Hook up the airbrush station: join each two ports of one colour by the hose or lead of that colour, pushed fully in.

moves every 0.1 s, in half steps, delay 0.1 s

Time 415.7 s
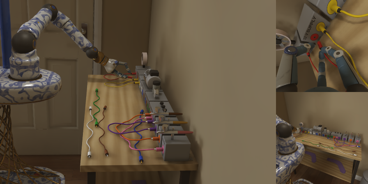C521 R493655729581556515445583489015t500468646i504503647m492504646e378565713

hold
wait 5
R499498496
hold
hold
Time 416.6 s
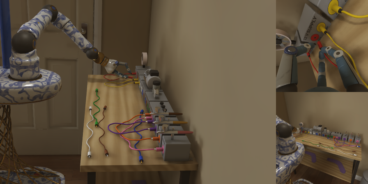C521 R494655729582555516446583489015t500468646i504503647m492504646e378566714

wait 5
R505494497
R511488496
R515488495
R517492498
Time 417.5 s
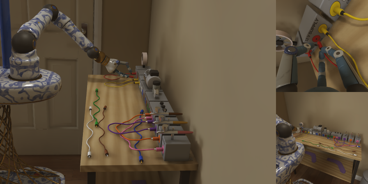C521 R495654729582555516446583489015t500468646i504503647m492504646e379565713

R513498499
R506502499
R502502498
hold
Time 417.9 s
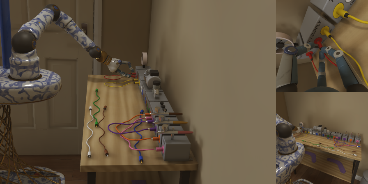C521 R498653730582555516446583489015t500468646i504503647m492504646e381565713

hold
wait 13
R498500498
R500504498
R502506500
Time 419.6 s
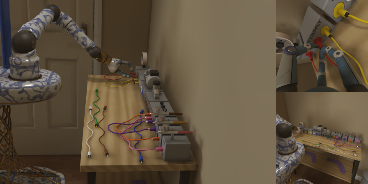C521 R498654730582555516446583489015t500468646i504503647m492504646e381565713

R504506501
R504504501
R504502499
R505500497501500496500m504498499
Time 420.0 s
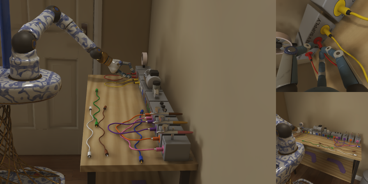C521 R499655731582555516446583489015t500468646i504504647m492504646e382567713

R506502493502500490500i490497495m507497499
R504504493503498486500m509496498
R503502495502498490500i489497495m512496497
Ri488498495m513495495
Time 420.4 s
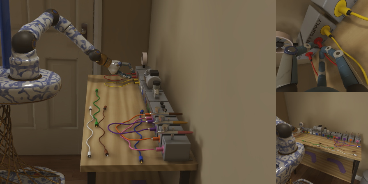C521 R499655731585550517451587489015t500468646i505503648m493504647e380571715

Rm513495494
hold
R507500495501500496500
R510504494503500484500
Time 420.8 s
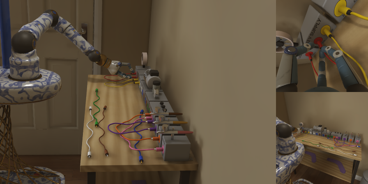C521 R499655731585549517452587490014t500468646i505503648m494504647e379573715

R512504492505500475500
R513500495505500478500
R515498495m501499497
Rm500499497
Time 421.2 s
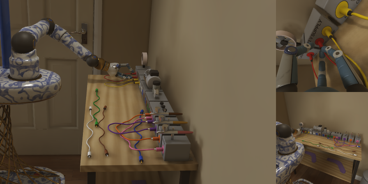C521 R499656731590538519463592491015t500468646i505504648m494504647e373585718

Rm499500497
Rm505498494
R506498499i490497496m509496494
Rm515495494
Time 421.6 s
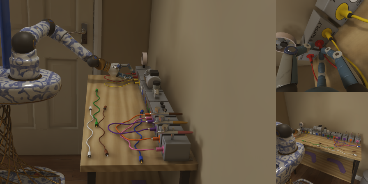C521 R501656730591538519463593492016t500468646i501504647m489505645e373586718

hold
R506498499
R513498499
R519498498
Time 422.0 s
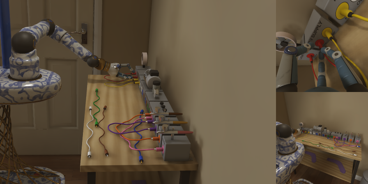C521 R500656731591538519463593491015t500468646i502504648m490504646e373586718

R523498499m506499498
R527498500m509498497
R526500502
R526500502m508497498
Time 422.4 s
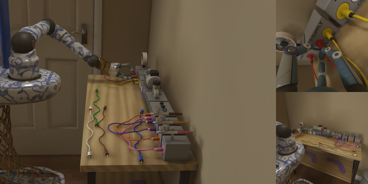C521 R500656731590538519463592491017t500468646i502505648m490506646e374586718

hold
hold
R515500499
R505500497
R499500496
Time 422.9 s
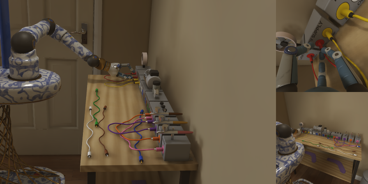C521 R500656731590538519463592491017t500468646i502505648m490505647e374586718

R493500494500502498500
R495500495
Ri489498495
Ri488499495m507499498
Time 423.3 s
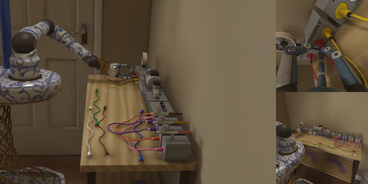C521 R500656730591538519463593492015t500468646i502503648m490504647e372587719

hold
R497498497i505503500m498501500
Ri510506501m497502499
Ri510506501m497502499
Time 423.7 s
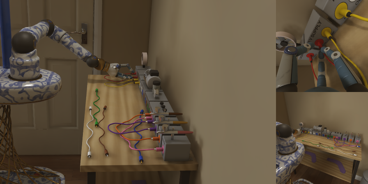C521 R500656730591538518463593492016t500468646i503503649m489504648e371587719

Ri506504499m500502499
Ri502500498
Rm501501500
Ri500499499
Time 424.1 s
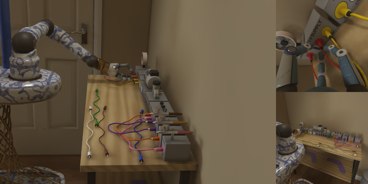C521 R499656731591538519463593492024t500468646i512508648m488505647e371587719

Ri500499499
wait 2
R498496498497504512500
R500492498497508524500
R500490498496510530500m500501500
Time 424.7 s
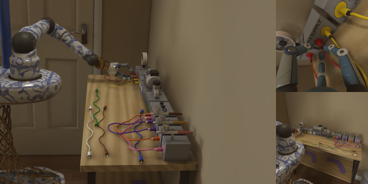C521 R499656731589543516458590491023t500468646i511507647m488506647e372584718

R500488500496510530500
R500488500498510528500
R500490500499508524500
R500492498499504514500
